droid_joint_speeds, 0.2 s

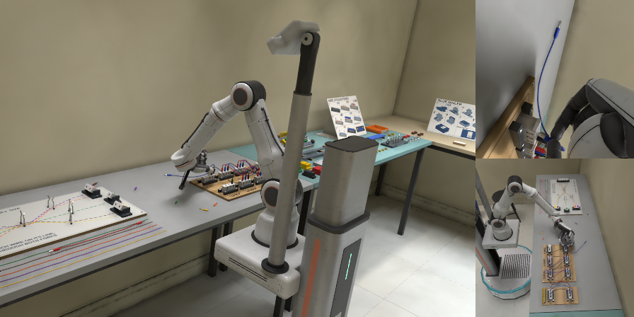R joints -6 25 120 -118 75 45, 596 -205 75, -19 -91 -36, 98 -20 -1, 0, tips 25 55 155, 26 76 157, 9 64 89, -14 61 79, -31 60 72. Torso joints 414. Base. Camera -766 1263 785, 61 -73 -31, -74 -66 12

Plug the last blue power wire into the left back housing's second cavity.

[0.00, 0.00, 0.00, 0.00, 0.00, 0.00, 1.00, 0.000, 0.000, 0.000, 0.000, 0.000, 0.000, 0.000, 0.000, 0.000, 0.000, 0.000, 0.000, 0.000, 0.000, 0.000, 0.000, 0.000, 0.000, 0.00]
